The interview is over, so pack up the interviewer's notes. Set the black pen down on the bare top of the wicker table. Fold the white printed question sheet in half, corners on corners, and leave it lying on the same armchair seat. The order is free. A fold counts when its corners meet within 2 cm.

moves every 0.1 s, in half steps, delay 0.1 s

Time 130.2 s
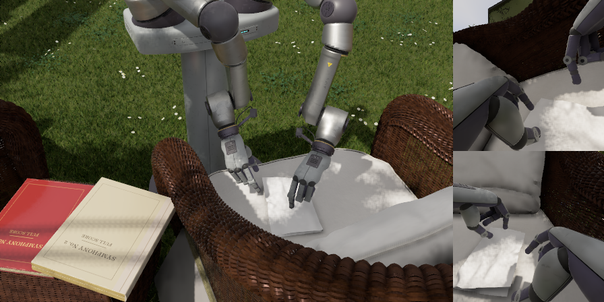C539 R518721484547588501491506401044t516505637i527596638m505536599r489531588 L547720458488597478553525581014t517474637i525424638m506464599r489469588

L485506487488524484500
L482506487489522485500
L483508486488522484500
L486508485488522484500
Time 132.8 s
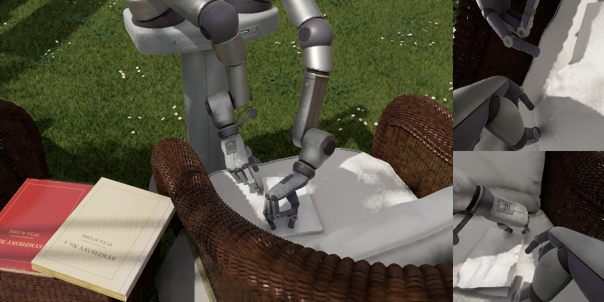C539 R518721484547588501491506401044t516505637i527596638m505536599r489531588 L536729444506584447597508524014t517474637i525424638m506464599r489469588

L501510498
L500512500
L500512500
L500500500t500499500
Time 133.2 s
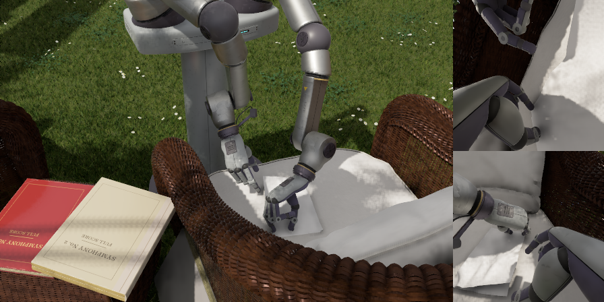C539 R518721484547588501491506401044t516505637i527596638m505536599r489531588 L536732444506584447596509525014t516474636i525424638m505464599r489469588

Lt501495499i500504499m500501497r500501497
Lt501491498i499508498m500502495r500502495
Lt501492499m500502495
Li500506499m500502495r500501495
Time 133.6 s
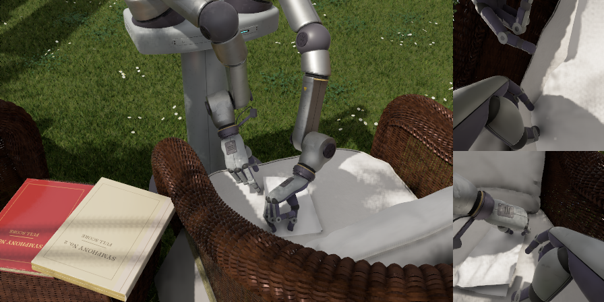C539 R518721484547588501491506401044t516505637i527596638m505536599r489531588 L536731444506584447596509525008t516470636i524427637m506465596r489470586

Lt501497500m500502495r500501495
Lt500498500m500502495r500501495
Lt500499500i500500501m500502495r500501495
Lt500501500i500498501m500501495r500501495
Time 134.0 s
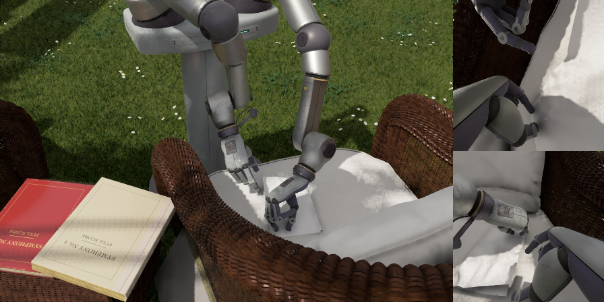C539 R518721484547588501491506401044t516505637i527596638m506536599r489531588 L536732444506584447596509525000t517466636i524432636m505467590r489472580

Lm500500497r500500497
L500492500t500501501i500498501m500499501r500499501
L499486502i500498501m500498504r500499504
L497486500497494500500t500501501i500498501m500498505r500499505
